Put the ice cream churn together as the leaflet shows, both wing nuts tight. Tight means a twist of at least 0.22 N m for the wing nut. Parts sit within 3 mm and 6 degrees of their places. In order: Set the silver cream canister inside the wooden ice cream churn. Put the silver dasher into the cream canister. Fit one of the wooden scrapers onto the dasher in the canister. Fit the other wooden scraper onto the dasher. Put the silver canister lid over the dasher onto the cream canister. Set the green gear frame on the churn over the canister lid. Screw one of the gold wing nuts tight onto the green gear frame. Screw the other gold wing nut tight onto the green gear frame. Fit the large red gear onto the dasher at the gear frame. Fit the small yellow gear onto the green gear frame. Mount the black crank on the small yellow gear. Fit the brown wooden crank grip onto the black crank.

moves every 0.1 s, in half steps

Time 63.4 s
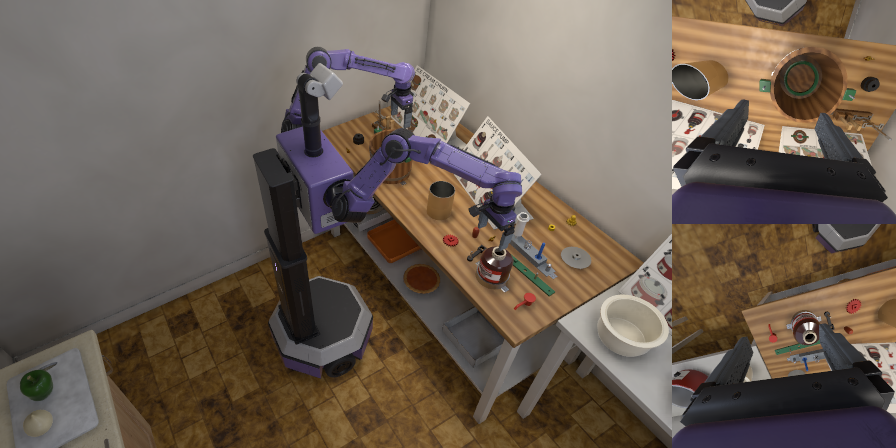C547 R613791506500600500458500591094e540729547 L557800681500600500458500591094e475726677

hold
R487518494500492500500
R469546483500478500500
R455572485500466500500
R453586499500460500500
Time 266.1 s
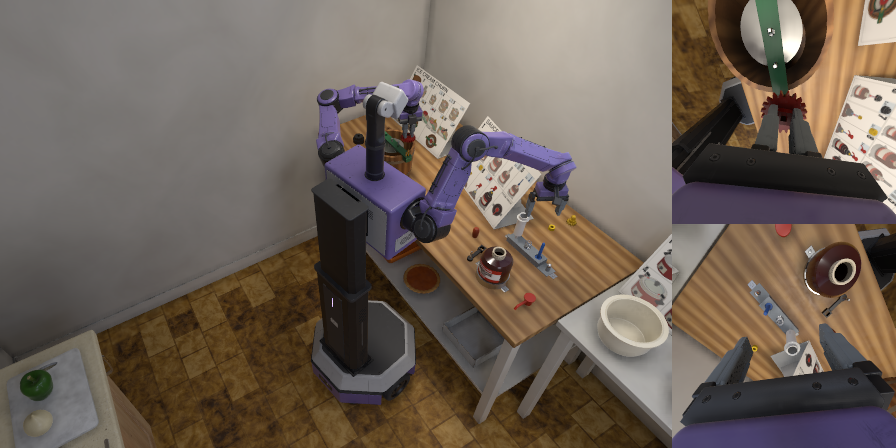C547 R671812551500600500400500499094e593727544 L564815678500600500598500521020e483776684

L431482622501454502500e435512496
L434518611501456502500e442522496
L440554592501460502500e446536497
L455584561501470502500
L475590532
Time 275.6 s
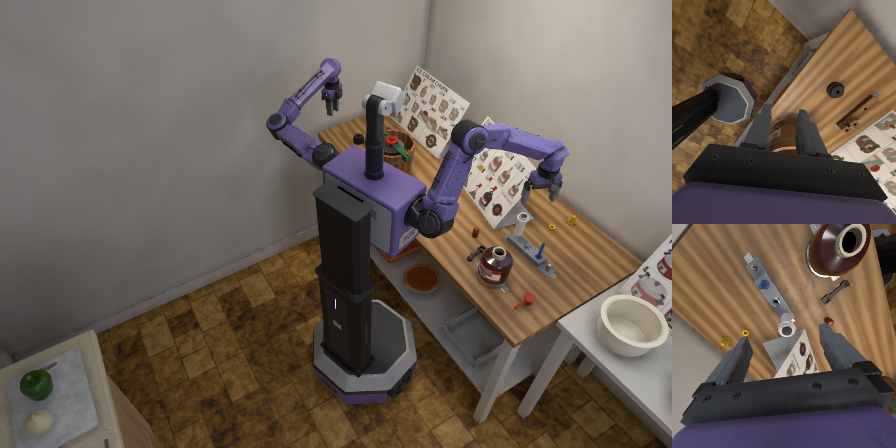C547 R671813570500600500401500487094e593727554 L482813719499600500554500584036e429789661

L494500500 B500500566
B500500573
B500500576
R500500500 B500500576
B500500572
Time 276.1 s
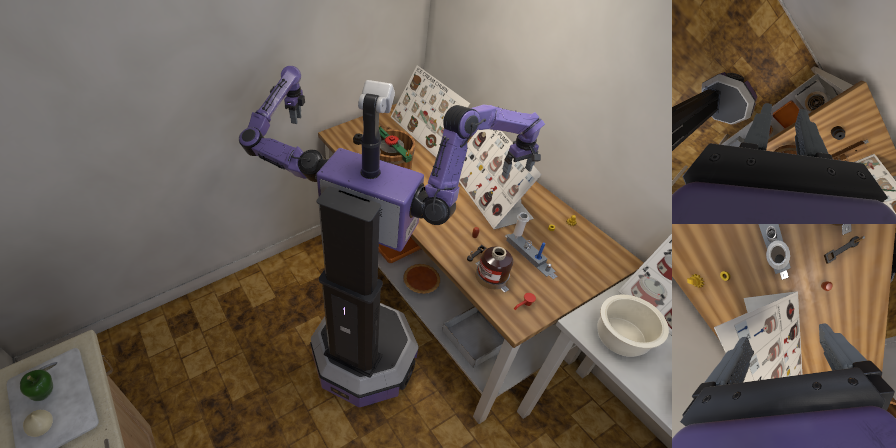C547 R661812610500600500407500462094e591727574 L440813705500600500531500595036e405789636

B500500565
B500500555
R501500497 B500500543
B500500528
R503502497 L504498501 B500500513
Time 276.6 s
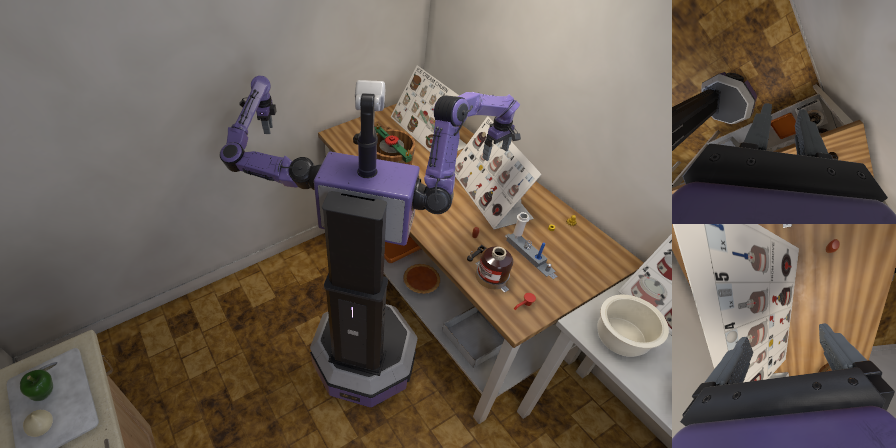C547 R648812636500600500416500446094e586727588 L413813689500600500513500599036e392789615

R505502496 L505498503
hold
L503500501
hold
hold
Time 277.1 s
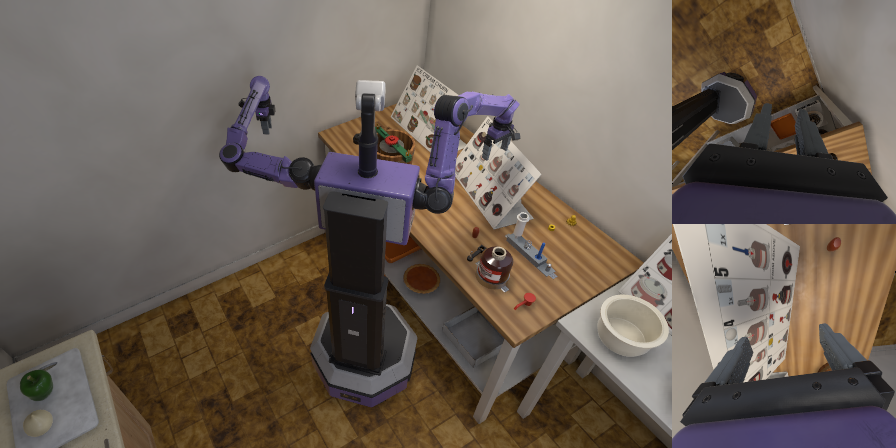C547 R648813636500600500416500446094e586727588 L413813689500600500512500599036e391789614

hold
hold
hold
R498504501
R490512501497498503500e512500498
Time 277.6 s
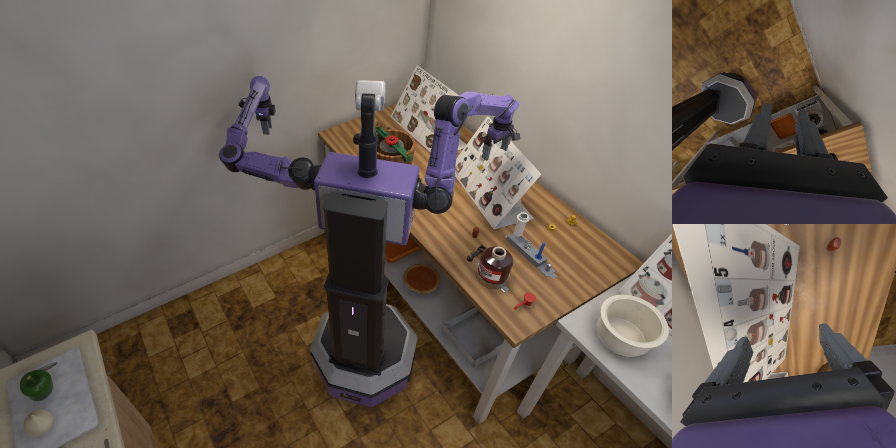C547 R648813636500600500416500446094e586727588 L413813689500600500512500599036e391789614

R477524501492494509500e527502493
R465538503488490515500e545502489
R453548505485486518500e561506486
R442550511483482518500e576510481
R435546520485478518500e588516473
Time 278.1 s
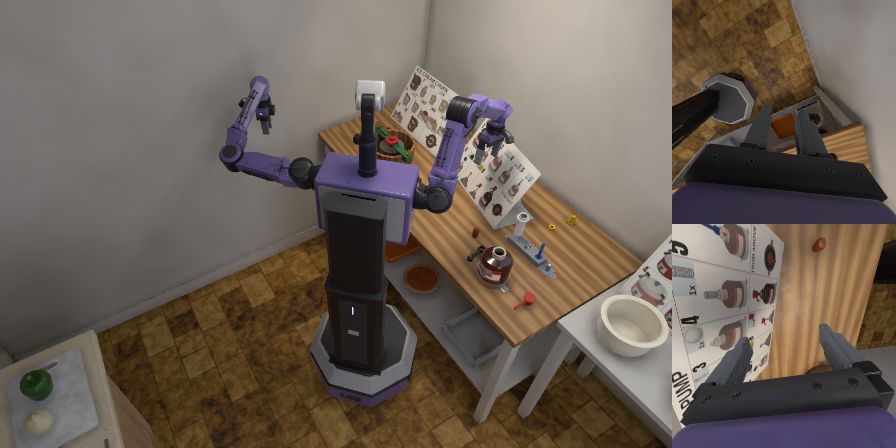C547 R639821637490599490422486439094e595728586 L413813689500600500512500599036e391789614

R431534527489476516500e601522466
R435520526492476513500e608532458
R446508514494482513500e614540449
R463498497492488509500e615552441
R484490484e613562435
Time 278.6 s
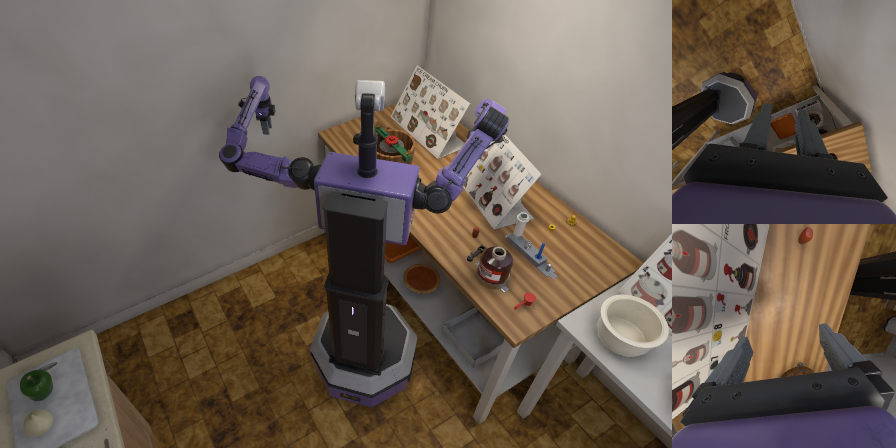C547 R627825640483597481433475430094e617734578 L413813689500600500512500599036e391789614

R507482483497498499500e608572432
R527474487504504492500e599580429
R544468492510510486500e587584431
R557464494515516482500e573584434
R564464496517520482500e559580438
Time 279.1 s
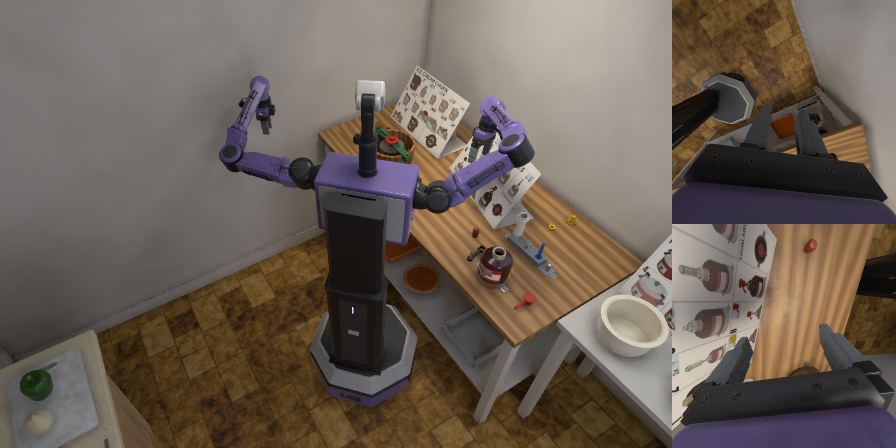C547 R634819638489599487428483433094e638750563 L413813689500600500512500599036e391789614

R567466492517524482500e547574444
R565470491518524484500e535566453
R558474491514522485500e527558460
R546480493511518488500
R530488494508512491500
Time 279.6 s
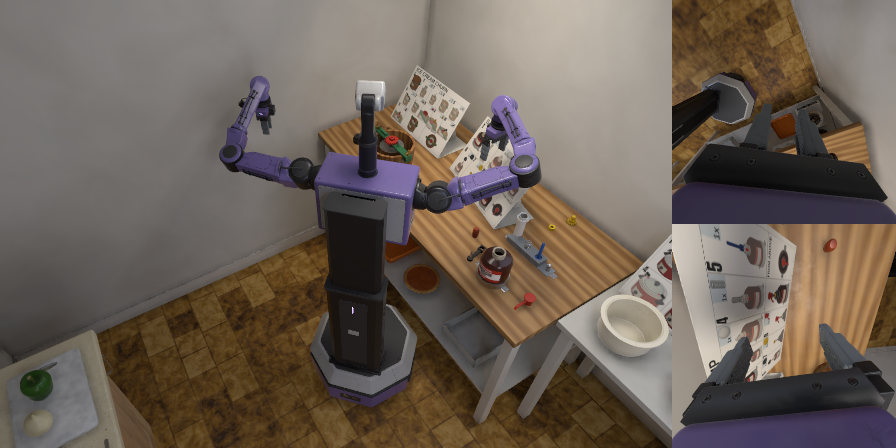C547 R647813636499600499417499444094e645764554 L413812689500600500512500599036e391789614

R516494497
hold
hold
hold
R542482505499490496460
R585466509497480492460
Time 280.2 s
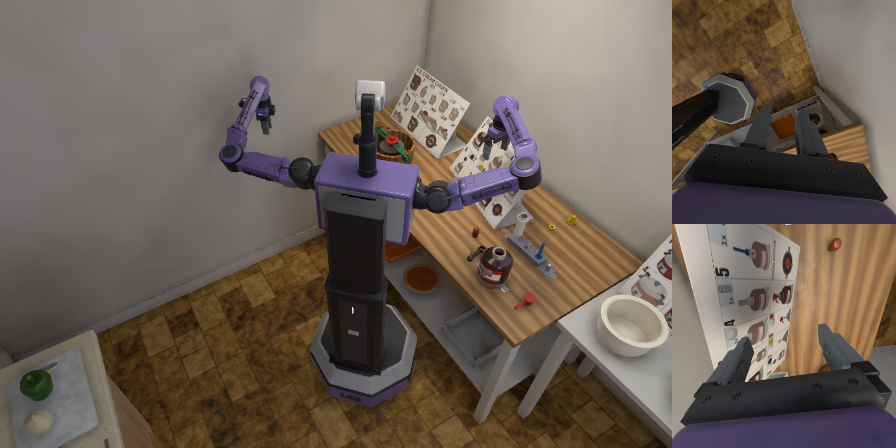C547 R649812636501600500417501445076e646765553 L413813689500600500512500599036e391789614

R623466501497472491460
R637478488496470489500e503510516
R641492474496470489500
R643498467496470489500
R642506463496470487500
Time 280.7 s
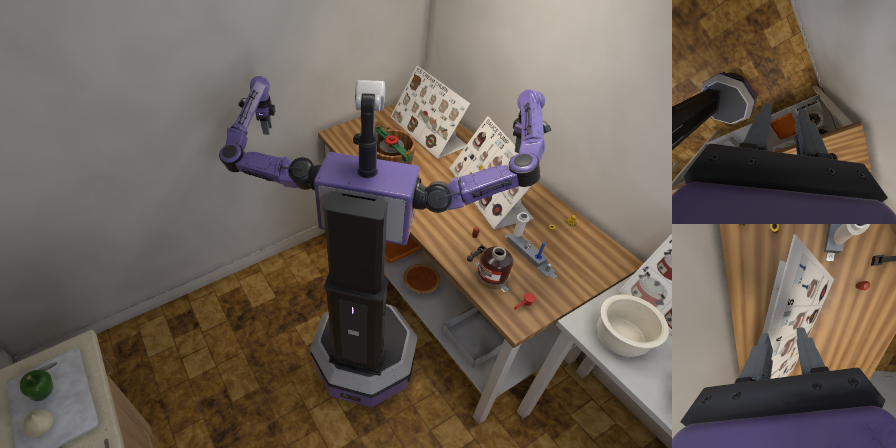C547 R676807634507600499430504429036e646766557 L413813689500600500512500599036e391789614

R641514461496470487500
R635530457496470487500
R628546453496470487500
R618566448493470485500
R607582447493470485500
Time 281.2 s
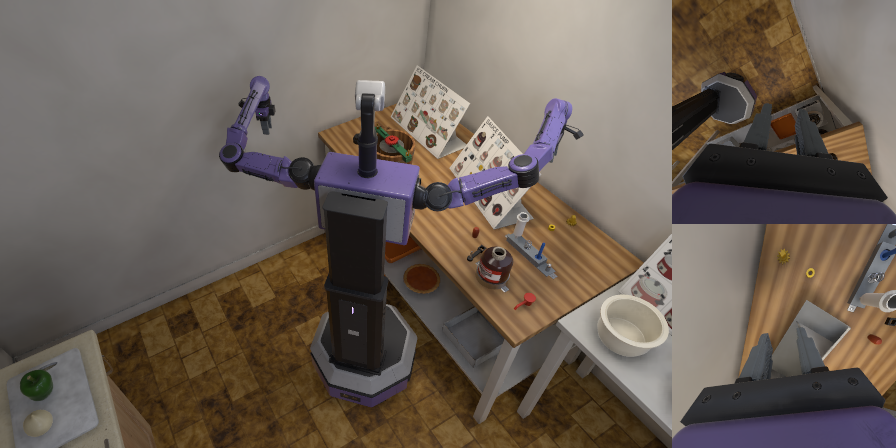C547 R704814626516599498448506415036e647770559 L413813689500600500512500599036e391789614

R592596446493470485500
R581606446494470487500
R572612444492470488500
R570614443492472488500
R568616444492472488500
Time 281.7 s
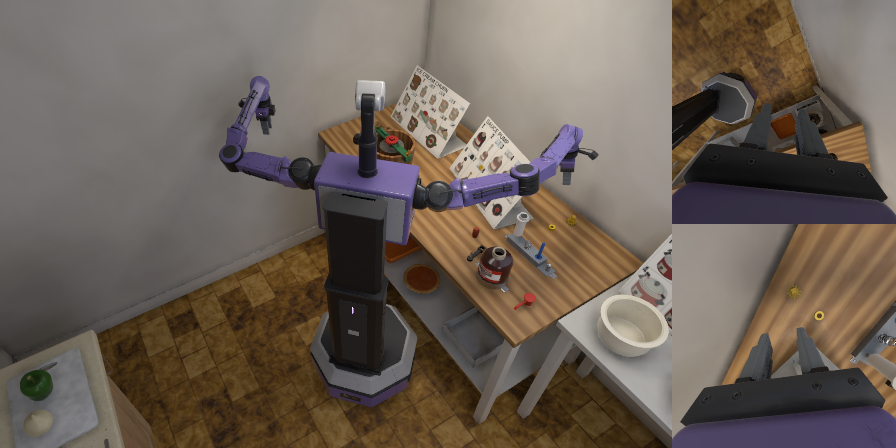C547 R721836615524597496467505406036e649778557 L413813689500600500512500599036e391789614

R568616444492472488500
R568616444489470487500
R564608447490472489500
R548576461492480490500
R527540478
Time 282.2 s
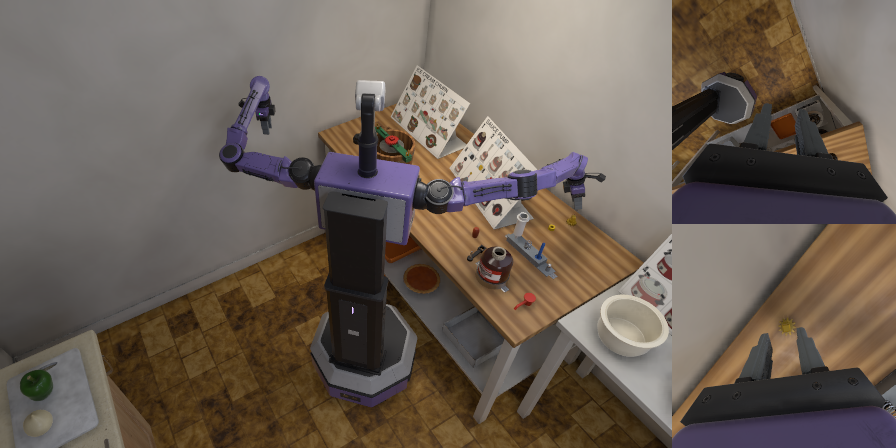C547 R734858604532595495486499401036e650786561 L413813689500600500512500599036e391789614

hold
hold
hold
hold
hold
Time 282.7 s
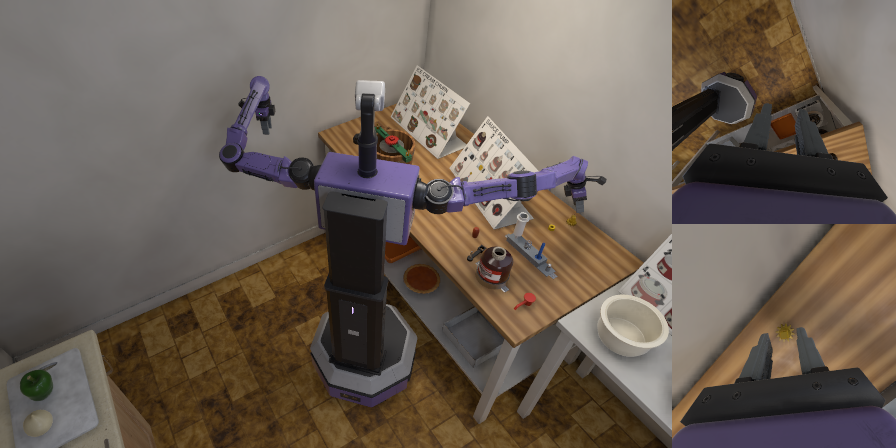C547 R736860603534594495487500401036e650786560 L413813689500600500512500599036e391789614

hold
R503534503500502500500
R504564505500504500500
R504582507
R504576505
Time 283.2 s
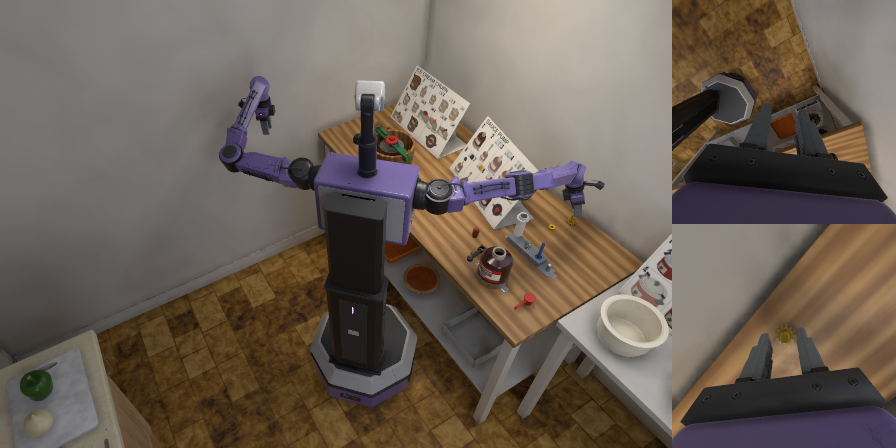C547 R736868604534594495486499401036e649790566 L413813689500600500512500599036e391789614

R503556501
R502538499
R500520500
hold
hold
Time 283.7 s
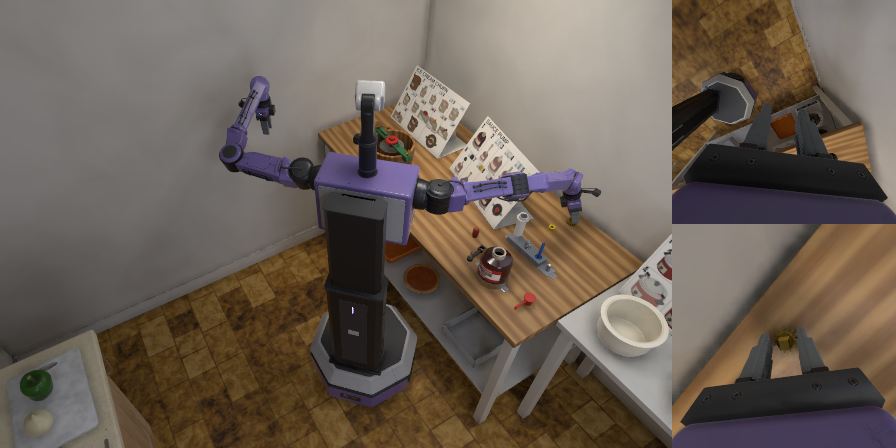C547 R736876604534594495486499401036e648796570 L413813689500600500512500599036e391789614

R500500500500500500464
hold
hold
hold
hold
hold
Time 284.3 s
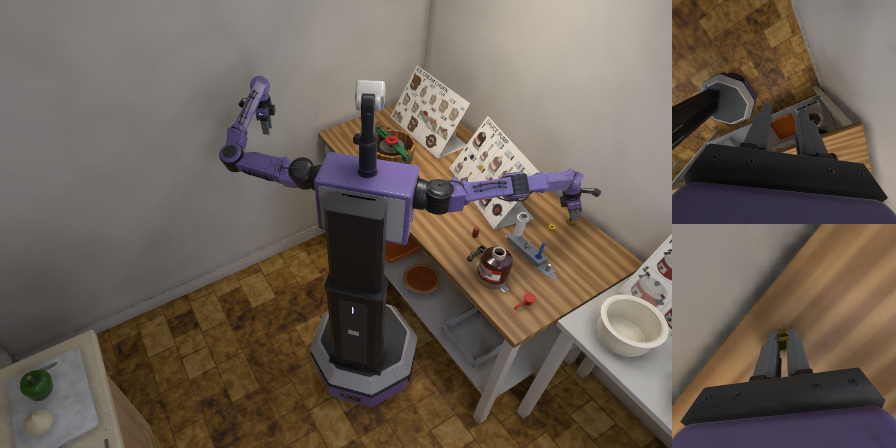C547 R736876604534594495486499401014e648796570 L413813689500600500512500599036e391789614

R497462503e506476475
R491426509500498500500
R479390520501494502500
R467376528501492502500
R460368532501490502500
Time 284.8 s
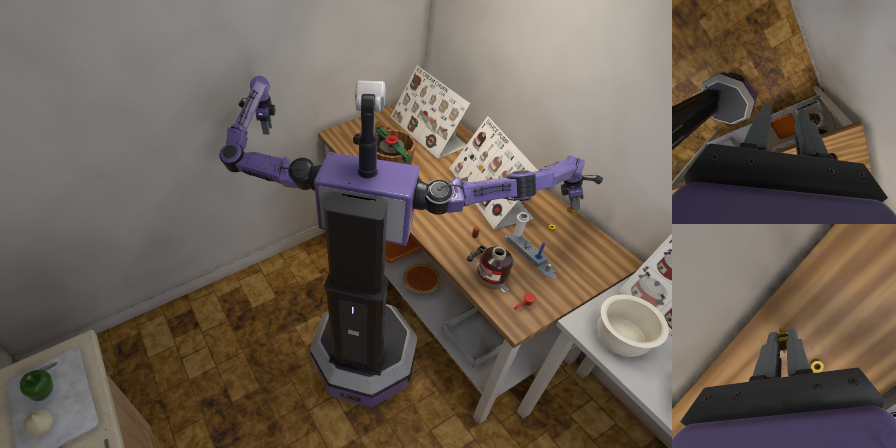C547 R733859607533594496489500401014e650787562 L413813689500600500512500599036e391789615

R457368535500490500500
R458368537499490503500
R458368537499490503500
R458368537499490503500e497472491
R456368538498490501500
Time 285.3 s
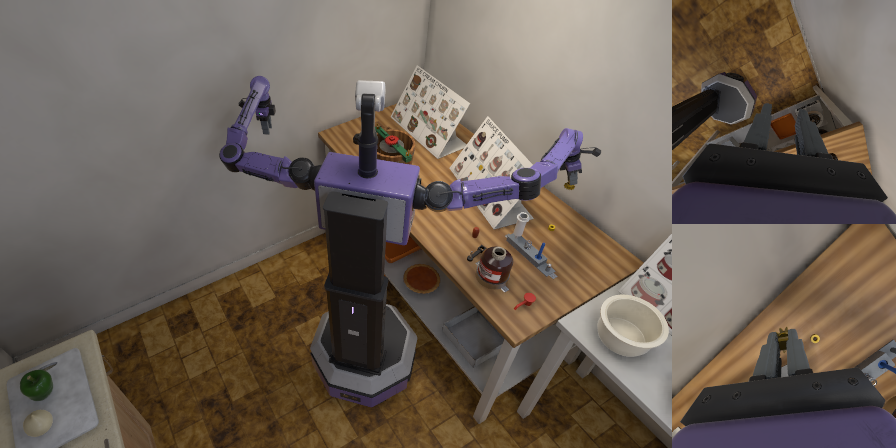C547 R724831615533594499496500400014e649779554 L413813689499600500512500599036e391789615

R452370539498488501500
R446372541498488501500
R434382547499488503500
R420392552499490503500
R403414558499490503500
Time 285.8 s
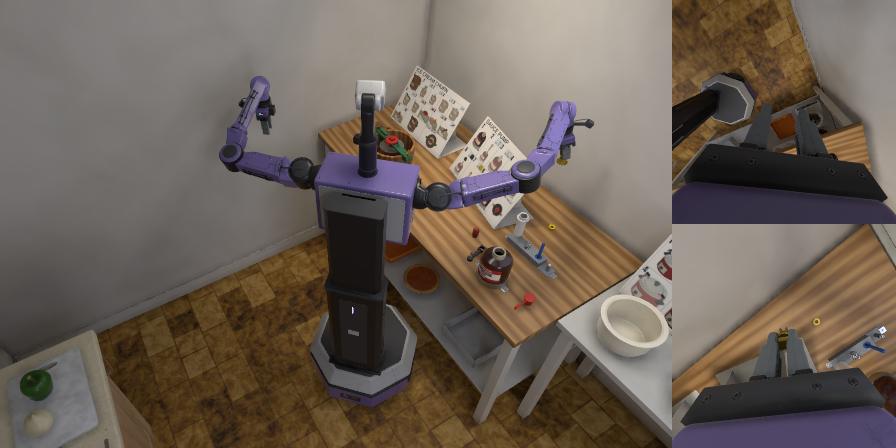C547 R711806624533595501504500400014e648772555 L413813689499600500512500599036e391789614

R392434561501490502500
R380458563499488503500
R374474563499488503500e492482509
R369488563499488503500
R369494563501488502500
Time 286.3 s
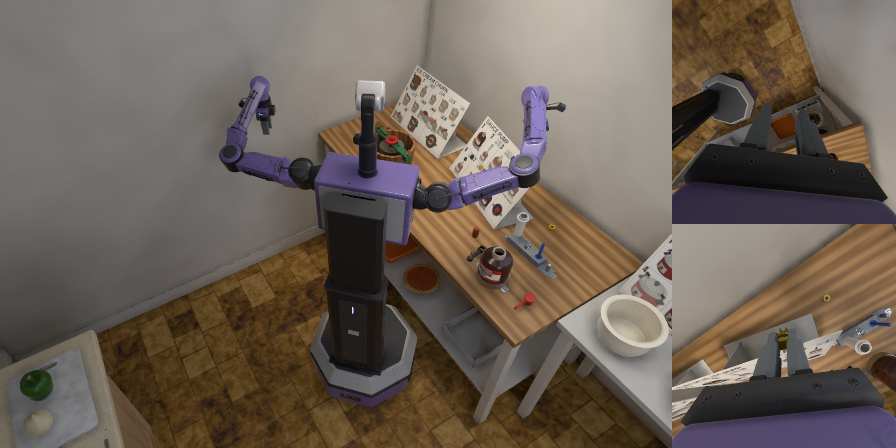C547 R686799637532595504512500401014e646766556 L413813689500600500512500599036e391789614

R367496563501490502500
R367496563499490503500
R367498561499490503500
R367498563499488503500e477462546
R367498563501488502500e475464551
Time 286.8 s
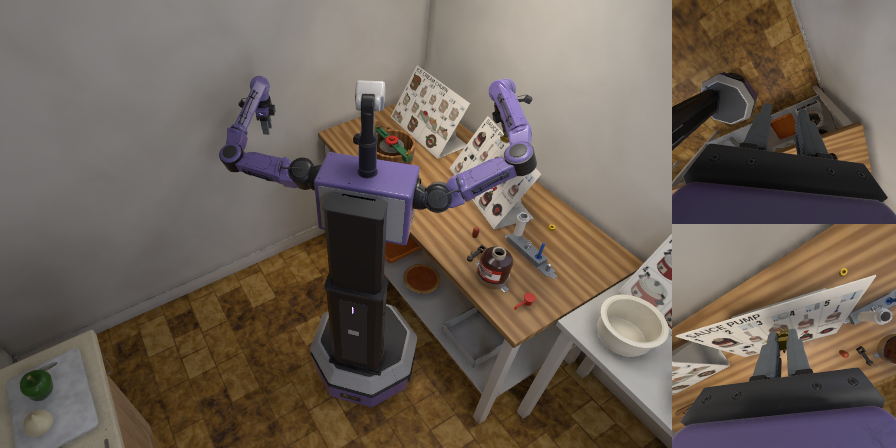C547 R659798650532595506520500402014e642759562 L413813689500600500512500599036e391789615

R367498563501488502500e470462556
R367498563500488500500e463460561
R367498561500488500500e458460565
R367498563500488500500e453464568
R367498563501488502500e448466570
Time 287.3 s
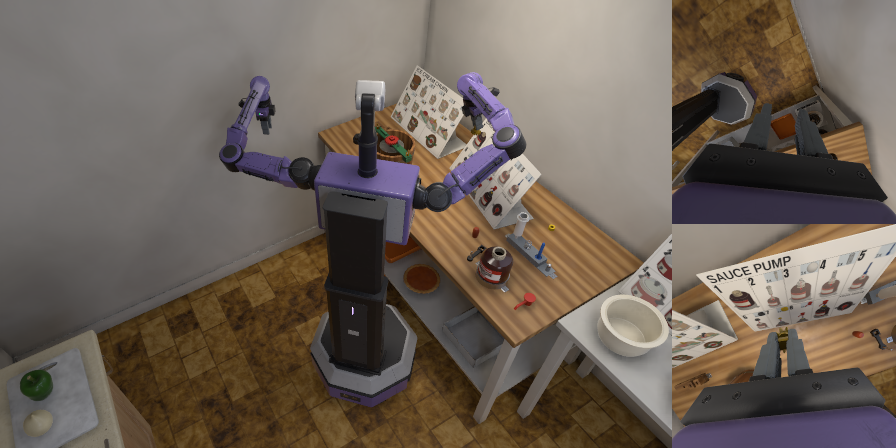C547 R631797663532594509528499404014e635751575 L413813689499600500512500599036e391789614

R367498563501490502500e442470572
R369498563501490502500e436474574
R368498561501488502500e432478575
R367496563500488500500e426482575
R367496563500488500500e420488575
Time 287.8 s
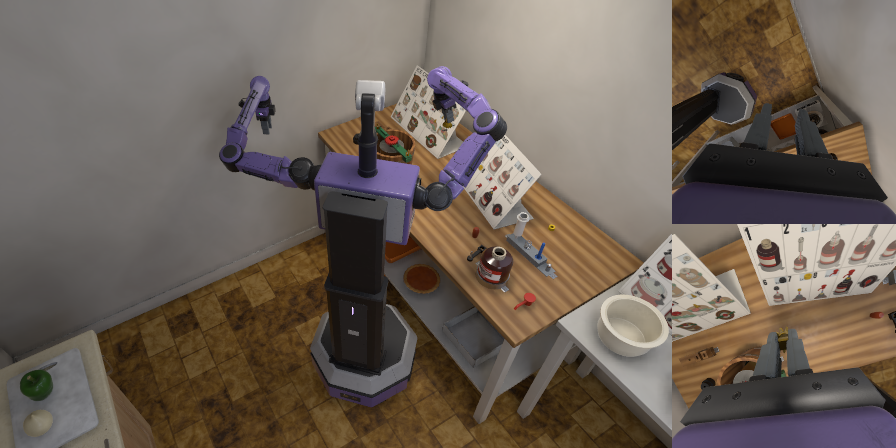C547 R604796675530595511535499406014e621745590 L413813689499600500512500599036e391789614

R367498561500488500500e415494573
R368502561503488501500e411500570
R369510556503488501500e410506566
R372530547503490501500e417516561
R377556535500490500500e428526556
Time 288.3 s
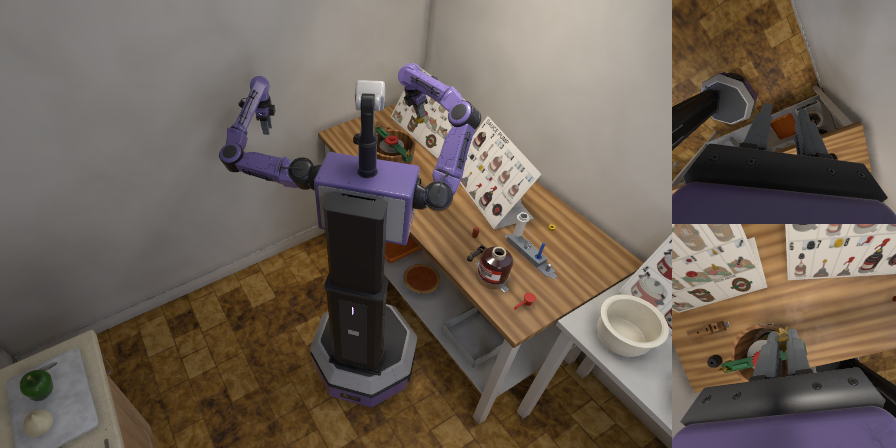C547 R577798687530595513542500409014e602745604 L413813689500600500512500599036e391789614

R391582520500488500500
R403600507500488500500
R426604499502490499500
R446598495502492499500
R469566496
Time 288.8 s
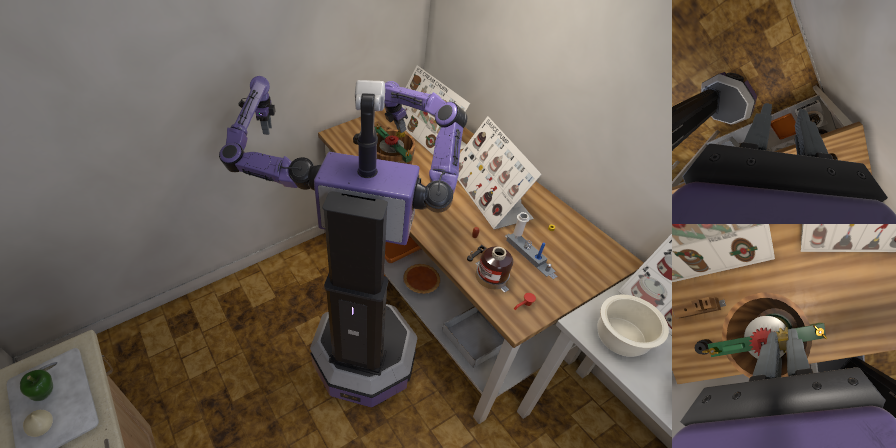C547 R559818688530594516548499412014e593751612 L413813689500600500512500599036e391789614

R484536497
hold
hold
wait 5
R502508499
R501518497
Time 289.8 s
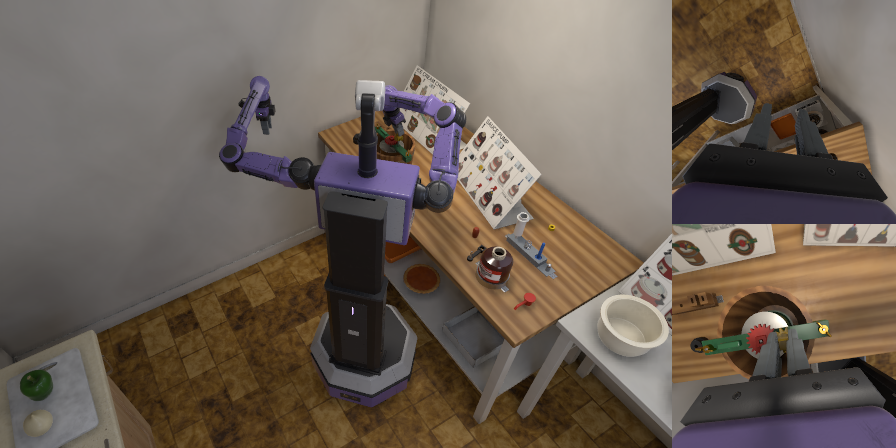C547 R558821688529594516549500413014e592752613 L413813689500600500512500599036e391789614

R501524497
R500522500
R500514500e506512504
Re506510504
hold
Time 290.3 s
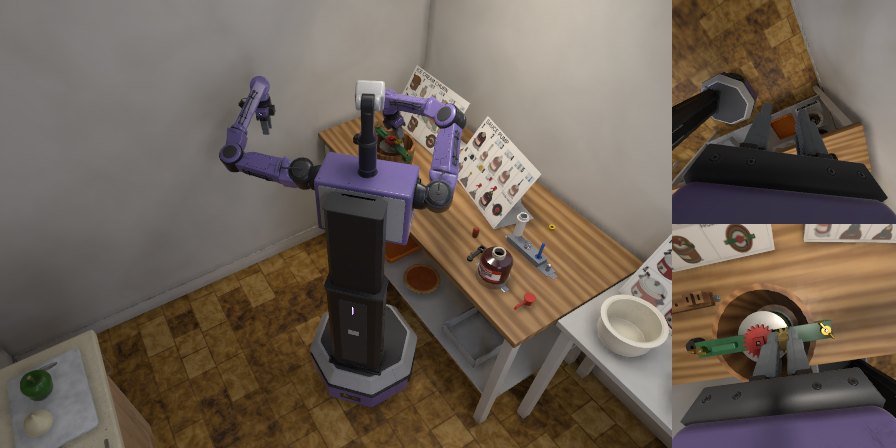C547 R558825688529594516549500413014e593754614 L413813689500600500512500599036e391789614

hold
hold
R499508498
R500518500
R500526500
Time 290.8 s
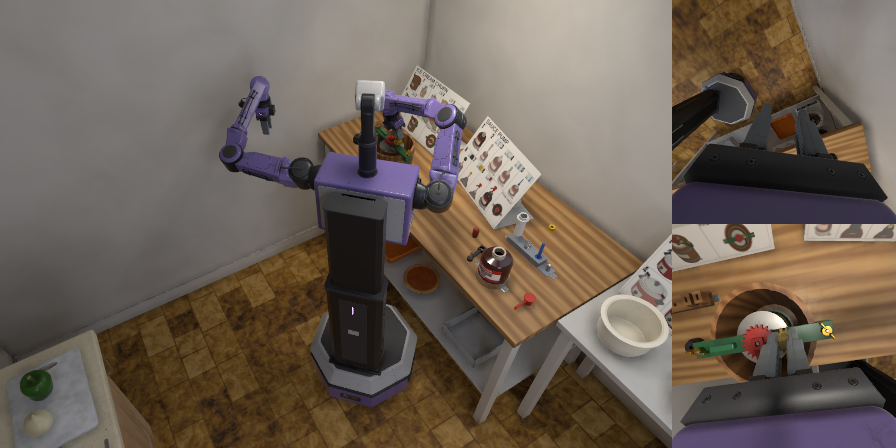C547 R558827688529594516549500413014e593755615 L413813689500600500512500599036e391789614

R502528499
R502526499
R499526498
hold
hold
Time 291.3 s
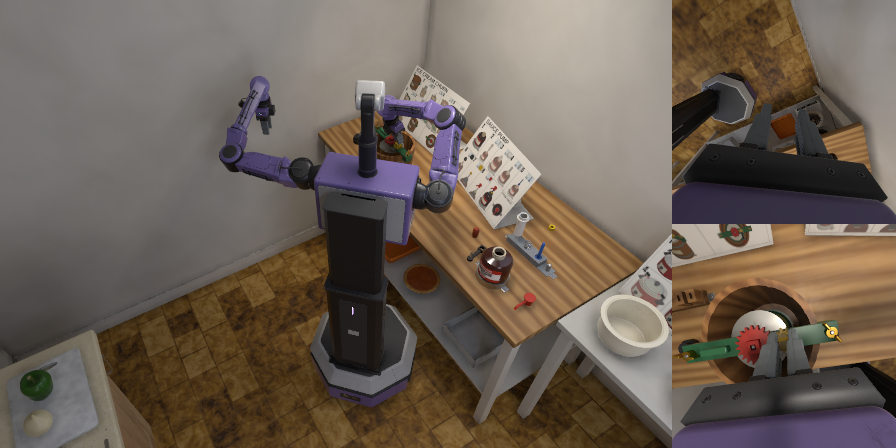C547 R558832688529594516549500413014e593757616 L413813689500600500512500599036e391789614

R502502499
hold
hold
R502504499498500501516
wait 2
R500498500
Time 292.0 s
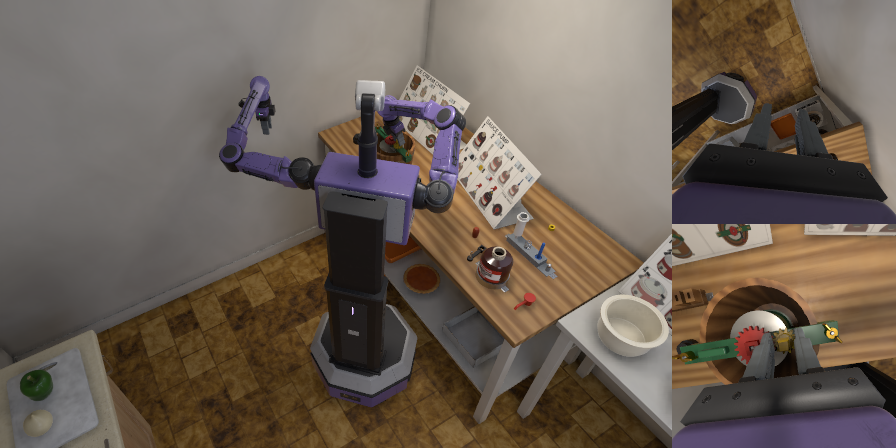C547 R559832688529594516549499413030e593757616 L413813689500600500512500599036e391789614

R500480500
R500450500
R500420500
R499404498e497466480
R499398498e497468480
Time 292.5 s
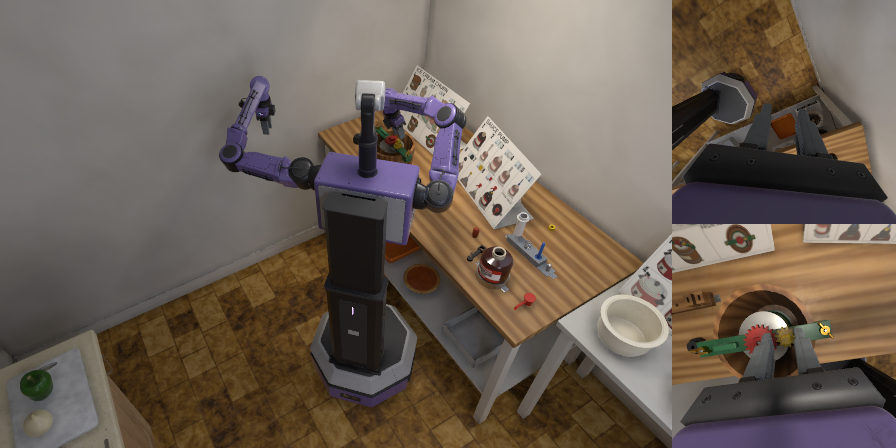C547 R558822688529594516549500413030e593753614 L413813689500600500512500599036e391789614

R502400499
R500418500
R500450500
R500478500
hold
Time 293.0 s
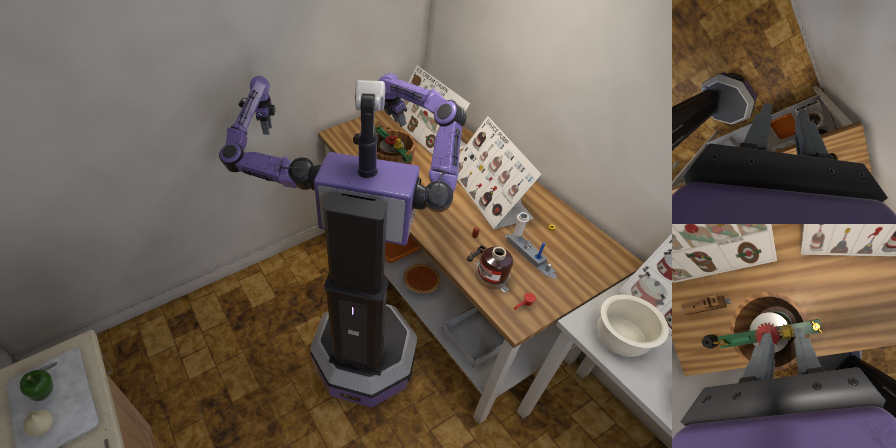C547 R558807687529594516549500413030e591748611 L413813689500600500512500599036e391789614

hold
hold
hold
B500500493
B500500481
L503500501 B500500465
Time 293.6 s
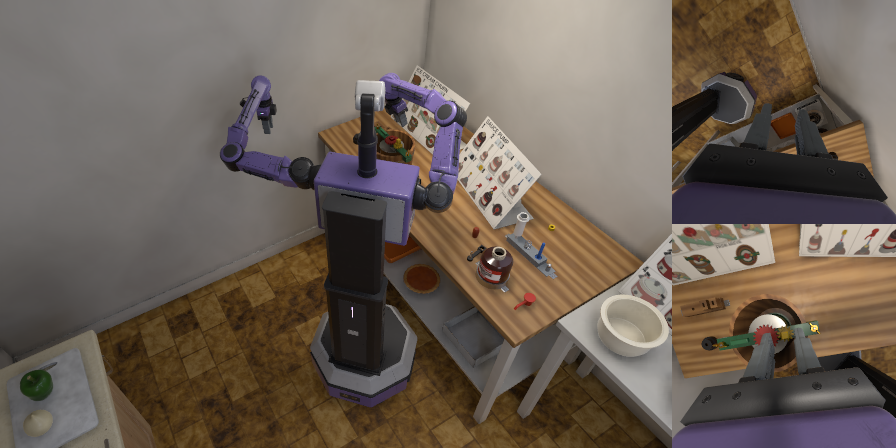C547 R561807686530594515547499412030e592748609 L416813691500600500514500599036e393789617

R506502500501502502500 B500500452
L507498502 B500500440
R506500498 B500500432
L504498501 B500500426
R501498497 B500500423
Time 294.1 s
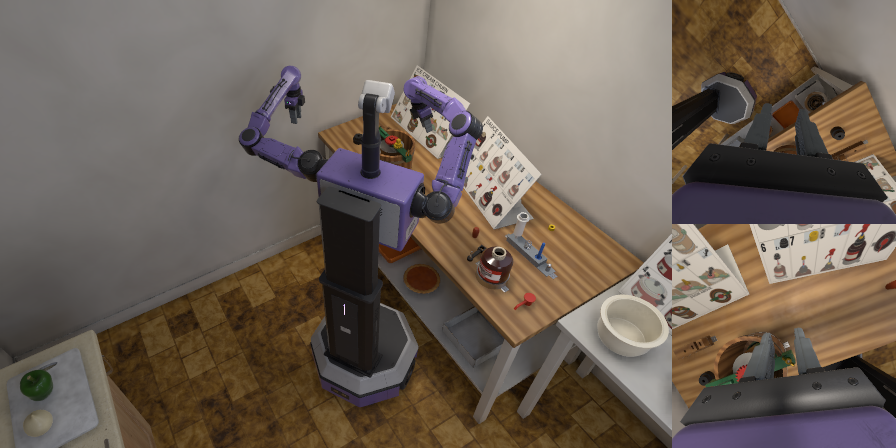C547 R589807673532594508526500403030e603748591 L448813709500600500535500594036e409789642

B500500422
B500500425
B500500430
B500500439
L497500499 B500500449
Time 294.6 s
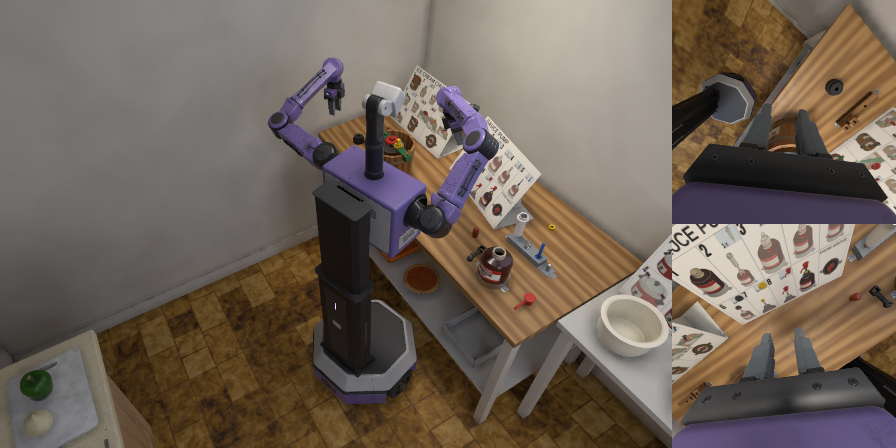C547 R617807649533595500500500400030e609748566 L491813721499600500558500581036e435788666

B500500462
R496500501 L496500499 B500500475
L496500499 B500500489
R495500504 L494500500
hold
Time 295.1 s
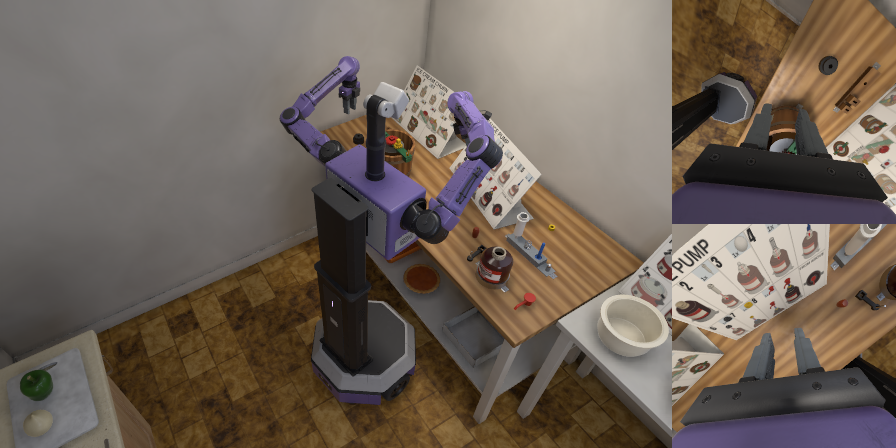C547 R624807641533595497492500400030e610748559 L504813722499600500565500576036e444789672

hold
R502500499
hold
hold
hold
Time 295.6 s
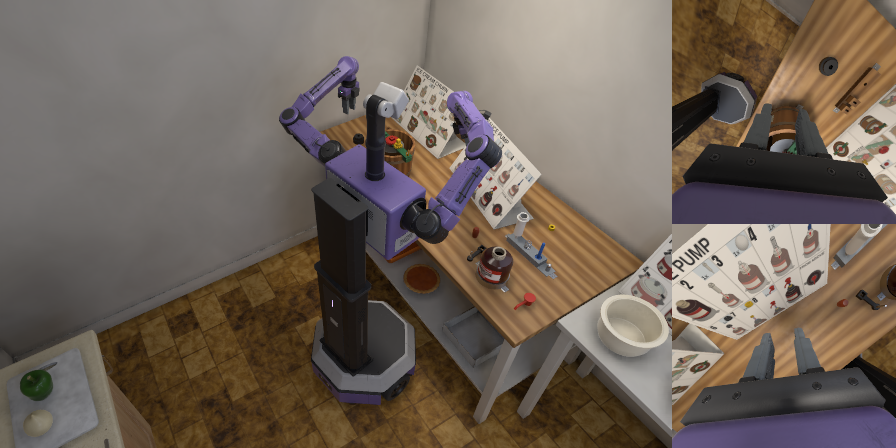C547 R624807641533594497492500400030e610748559 L503813722500600500565500576036e444789671

hold
Re510510499
Re525528500
Re539548502
Re543560503
Re542566505
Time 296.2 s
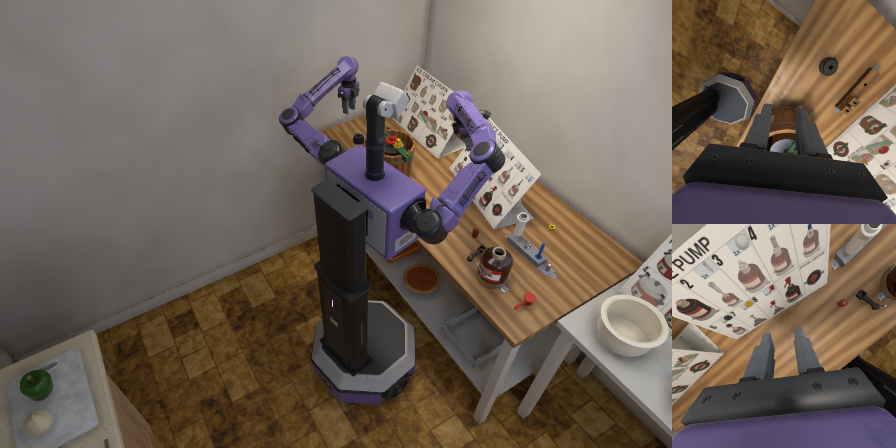C547 R624807641532595497492500400030e615754559 L503813722500600500565500576036e444789671

Re536568507
Re530568509
hold
hold
hold
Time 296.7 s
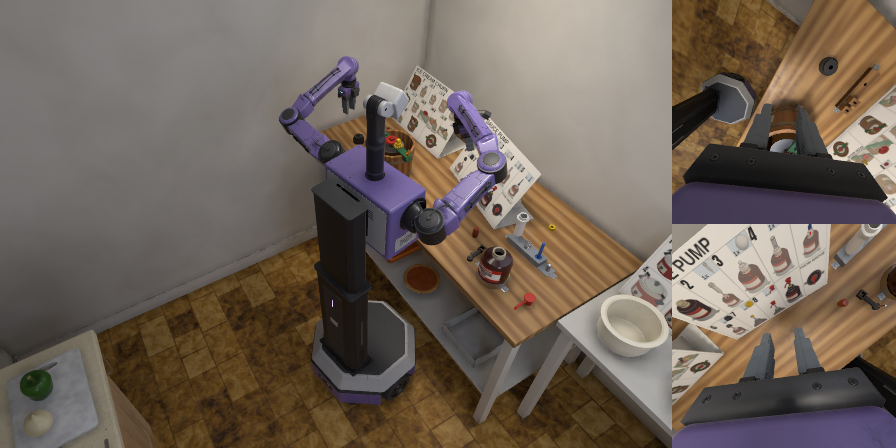C547 R624807641532595498492500400030e620765560 L503813722500600500565500576036e444789671

hold
R499502496500502500514
R501512483505514503500e514506485
R504524467509530503500e525506468
R506534454515540506500
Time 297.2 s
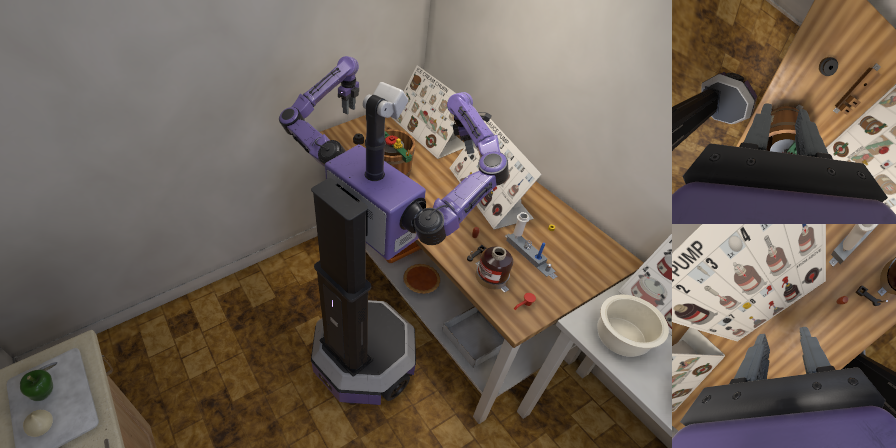C547 R624808639532595497486502401044e622766558 L503813722500600500565500576036e444789671

R506538449515544506500
R504538448515546506500
R504538450513546506500
R504538450513546506500
R504538450513546506500e524508452
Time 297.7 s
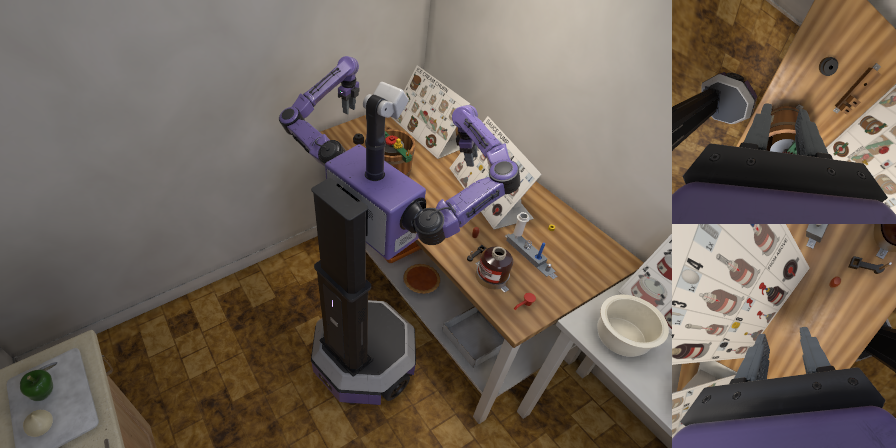C547 R625816629527596498454511412044e628766548 L503813722500600500565500576036e444789671

R506538449513548506500
R506538449513548506500
R506538449511548507500
R504538450511546507500
R504538450511546507500e516510448
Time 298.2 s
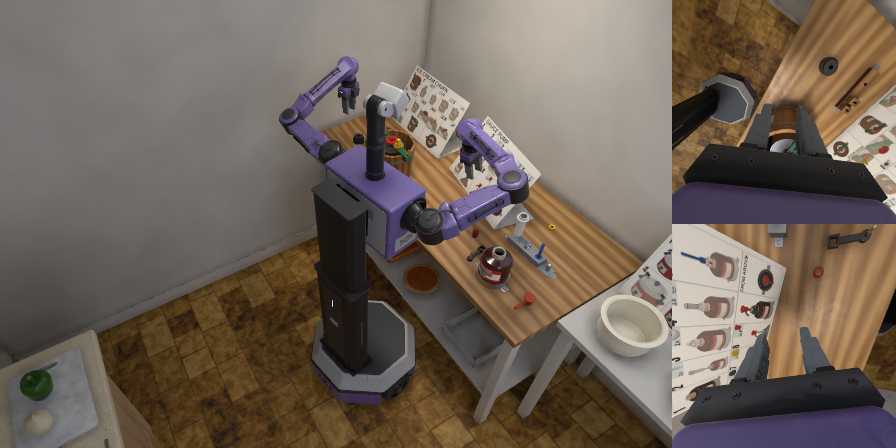C547 R627825618522597498427516434044e633767537 L503813722500600500565500576036e444789671

R506538448511546507500e515512449
R506538448509548508500e515516449
R508536449508548506500
R506536449508548506500
R506538449508546506500
